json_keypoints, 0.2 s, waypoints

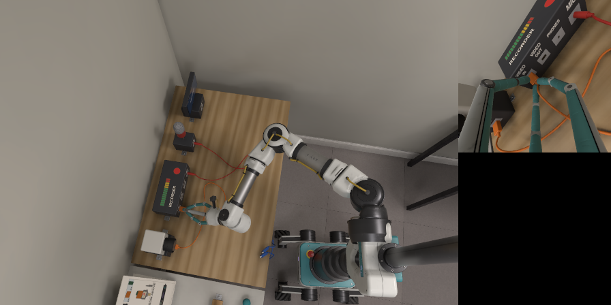R 707 -194 53, 80 -22 -56, -58 -3 -81, 13, tips 0 -17 200, 8 8 204, -6 8 203. Camera 454 59 1619, 5 -32 -95, -100 -4 -4
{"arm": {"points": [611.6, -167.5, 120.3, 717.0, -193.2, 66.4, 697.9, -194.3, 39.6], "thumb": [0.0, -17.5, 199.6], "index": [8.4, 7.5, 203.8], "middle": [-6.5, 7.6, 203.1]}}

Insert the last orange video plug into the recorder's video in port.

{"arm": {"points": [608.8, -168.1, 115.7, 711.1, -194.1, 57.8, 699.7, -194.8, 41.4], "index": [-2.0, 0.4, 200.5], "middle": [3.1, 1.2, 200.0]}}
